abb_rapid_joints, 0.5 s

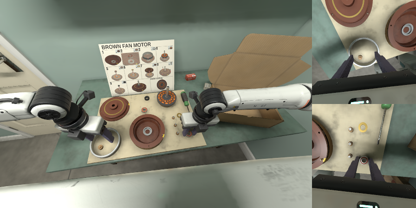R joints 78 52 -100 131 -110 80 -99, 314 -187 31, 0 0 -100, 1 -100 0, 38. L joints 93 60 -107 136 80 -79 68, 307 215 80, 0 0 -100, -17 -99 0, 80. Torso joints 391. Base. Camera 143 -7 531, 59 -5 -81, -9 -100 0
T_ROB_R: MoveAbsJ [77.5,52.4,-100.5,131.1,-109.5,79.9,-99.1], vmax, fine, tool0;
T_ROB_R: g_MoveTo 37.7;
T_ROB_L: MoveAbsJ [92.5,59.6,-106.5,136.4,80.3,-79.0,67.7], vmax, fine, tool0;
T_ROB_L: g_MoveTo 79.5;
Set_torso [391.3];
Set_base [0.0,0.0,0.0];

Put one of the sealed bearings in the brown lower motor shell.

T_ROB_R: MoveAbsJ [80.4,50.4,-97.7,132.1,-104.9,83.0,-97.3], vmax, fine, tool0;
T_ROB_R: g_MoveTo 23.9;
T_ROB_L: MoveAbsJ [92.5,59.7,-106.5,136.4,80.3,-79.0,67.7], vmax, fine, tool0;
Set_base [-0.1,0.0,0.0];
